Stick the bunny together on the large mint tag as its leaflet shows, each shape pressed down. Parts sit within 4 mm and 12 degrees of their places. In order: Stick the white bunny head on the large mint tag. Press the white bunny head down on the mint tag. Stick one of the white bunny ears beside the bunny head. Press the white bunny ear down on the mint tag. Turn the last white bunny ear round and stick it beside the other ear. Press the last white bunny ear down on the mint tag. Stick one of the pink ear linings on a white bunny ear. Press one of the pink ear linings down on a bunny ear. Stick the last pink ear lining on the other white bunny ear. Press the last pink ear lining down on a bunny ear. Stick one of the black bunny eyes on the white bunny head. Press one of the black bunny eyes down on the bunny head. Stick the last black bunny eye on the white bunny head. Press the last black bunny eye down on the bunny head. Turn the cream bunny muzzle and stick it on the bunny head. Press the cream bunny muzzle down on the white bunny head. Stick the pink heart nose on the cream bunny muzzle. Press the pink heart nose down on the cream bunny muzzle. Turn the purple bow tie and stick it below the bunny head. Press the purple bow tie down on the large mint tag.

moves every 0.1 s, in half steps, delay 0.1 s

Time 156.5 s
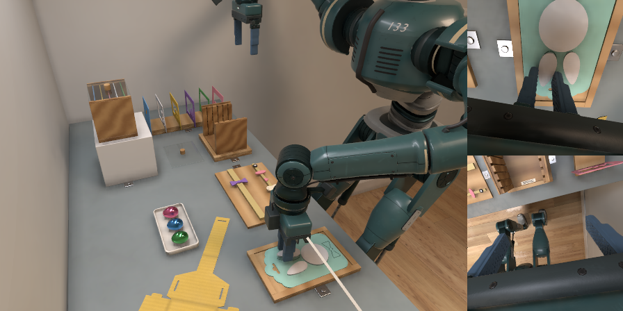C532 R510567518500600500461500592110e542507586 L529637380500600500521500402021e601561370

L500508500
hold
hold
hold
L502502499500500500510
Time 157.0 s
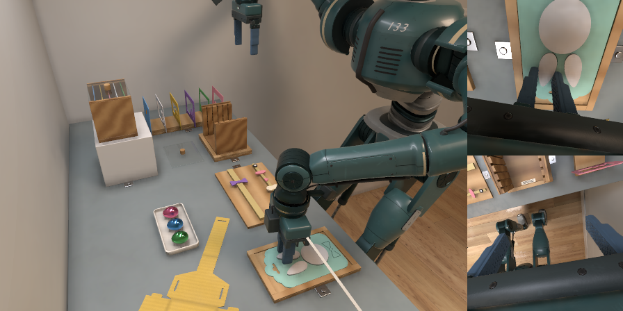C532 R510567518500600500461500592110e542507586 L529639380500600500521500402021e601562370

L502502499500500500504
L500496500
L500490500
L500488500
Le500492500
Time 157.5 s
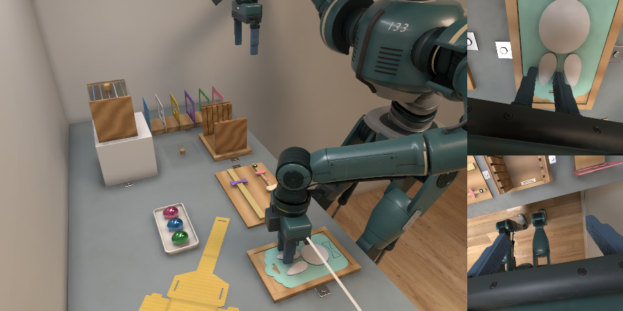C532 R510567518500600500461500592110e542507586 L530638380500600500521500402025e601561370

hold
hold
hold
hold
L500500500500500500482
hold
